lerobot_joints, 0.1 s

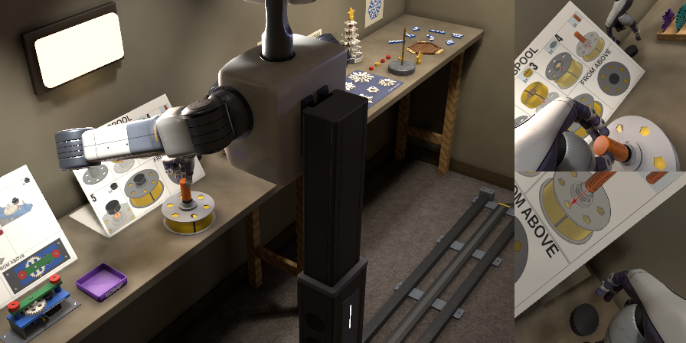R joints 37 39 -48 75 54 -45 -3, 631 -263 67, 0 0 -100, 90 43 0, 66, tips 15 7 125, 24 87 125, 6 87 125, -10 40 66, -21 39 60. L joints 74 26 -112 124 22 -76 95, 402 8 143, 1 0 -100, -94 33 -1, 21, tips 15 -29 124, 24 -64 125, 6 -66 125, -10 -43 56, -22 -42 51. Torso joints 874. Base. Camera -823 1100 1199, 55 -64 -54, -77 -63 -4
{"right_j1.pos": 37.3, "right_j2.pos": 39.3, "right_j3.pos": -47.9, "right_j4.pos": 74.7, "right_j5.pos": 54.2, "right_j6.pos": -45.4, "right_j7.pos": -3.1, "right_grip.pos": 69, "right_thumb_x.pos": 15.0, "right_thumb_y.pos": 6.5, "right_thumb_z.pos": 124.6, "right_index_x.pos": 24.0, "right_index_y.pos": 87.4, "right_index_z.pos": 125.3, "right_middle_x.pos": 5.9, "right_middle_y.pos": 87.5, "right_middle_z.pos": 124.9, "right_ring_x.pos": -10.0, "right_ring_y.pos": 39.9, "right_ring_z.pos": 66.4, "right_little_x.pos": -21.4, "right_little_y.pos": 39.3, "right_little_z.pos": 59.8, "left_j1.pos": 73.7, "left_j2.pos": 26.0, "left_j3.pos": -112.4, "left_j4.pos": 123.9, "left_j5.pos": 21.9, "left_j6.pos": -75.7, "left_j7.pos": 95.4, "left_grip.pos": 22, "left_thumb_x.pos": 15.3, "left_thumb_y.pos": -29.3, "left_thumb_z.pos": 123.8, "left_index_x.pos": 23.8, "left_index_y.pos": -64.4, "left_index_z.pos": 124.8, "left_middle_x.pos": 6.2, "left_middle_y.pos": -66.4, "left_middle_z.pos": 125.1, "left_ring_x.pos": -10.1, "left_ring_y.pos": -43.1, "left_ring_z.pos": 55.8, "left_little_x.pos": -22.0, "left_little_y.pos": -42.1, "left_little_z.pos": 50.8, "t1.pos": 874.3, "forward.pos": 0.0, "left.pos": 0.0, "turn_left.pos": 0.0}

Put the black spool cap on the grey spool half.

{"right_j1.pos": 37.7, "right_j2.pos": 35.7, "right_j3.pos": -48.5, "right_j4.pos": 67.0, "right_j5.pos": 55.9, "right_j6.pos": -41.7, "right_j7.pos": -8.0, "right_grip.pos": 69, "right_thumb_x.pos": 15.0, "right_thumb_y.pos": 6.3, "right_thumb_z.pos": 124.6, "right_index_x.pos": 23.9, "right_index_y.pos": 87.5, "right_index_z.pos": 125.3, "right_middle_x.pos": 5.9, "right_middle_y.pos": 87.5, "right_middle_z.pos": 124.9, "right_ring_x.pos": -10.0, "right_ring_y.pos": 40.0, "right_ring_z.pos": 66.5, "right_little_x.pos": -21.1, "right_little_y.pos": 39.3, "right_little_z.pos": 59.9, "left_j1.pos": 72.6, "left_j2.pos": 24.5, "left_j3.pos": -113.3, "left_j4.pos": 123.4, "left_j5.pos": 19.5, "left_j6.pos": -77.8, "left_j7.pos": 96.1, "left_grip.pos": 6, "left_thumb_x.pos": 16.2, "left_thumb_y.pos": -38.2, "left_thumb_z.pos": 121.8, "left_index_x.pos": 22.7, "left_index_y.pos": -60.6, "left_index_z.pos": 124.0, "left_middle_x.pos": 6.1, "left_middle_y.pos": -60.6, "left_middle_z.pos": 123.3, "left_ring_x.pos": -10.2, "left_ring_y.pos": -43.3, "left_ring_z.pos": 55.7, "left_little_x.pos": -21.3, "left_little_y.pos": -41.2, "left_little_z.pos": 51.5, "t1.pos": 874.3, "forward.pos": 0.0, "left.pos": 0.0, "turn_left.pos": 0.0}
